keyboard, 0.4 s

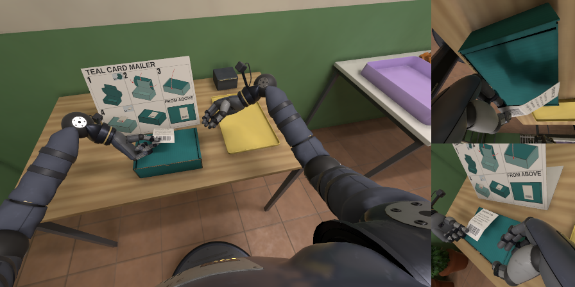R -24 448 419, -60 38 -71, -55 44 71, 25, tips 15 29 123, 21 66 125, 4 71 125, -13 68 122, -28 70 109. L -206 489 368, 92 16 37, -1 -91 41, 0, tips 15 -41 124, 17 -51 125, 6 -45 62, -10 -43 56, -22 -42 50. Base. Head -15 54. Camera 1413, 0 81 59, 100 0 0

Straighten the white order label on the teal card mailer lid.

R> a35 f4 w9 i19 q18 thumb 0 -6 2 index 0 2 1 middle 0 -2 0
